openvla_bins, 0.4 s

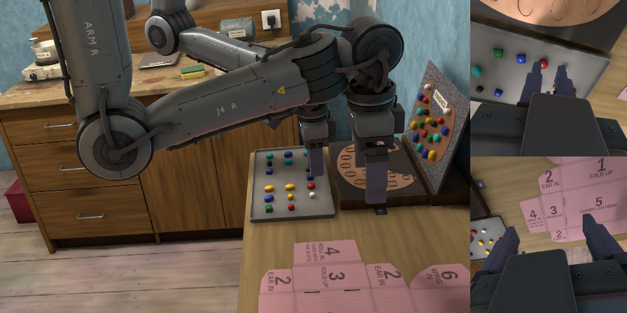R 210 31 737, 13 87 48, -7 49 -87, 94. L 178 24 1048, 14 87 48, 1 48 -88, 22. Base. Camera 609, -13 -87 -48

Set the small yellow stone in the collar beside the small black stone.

128 128 128 128 128 128 255 89 152 120 130 139 135 60 128 128 128
